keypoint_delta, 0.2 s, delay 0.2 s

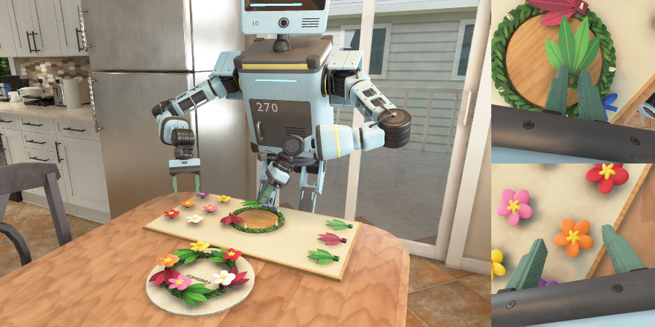R -218 463 1153, 10 88 -47, -98 0 -21, 66. L 53 452 1064, -49 87 -6, -10 1 99, 13. Base. Camera 1264, 0 29 96, 100 1 0

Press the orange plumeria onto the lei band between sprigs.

R500500500 L491509527500499488503499498 B500500500
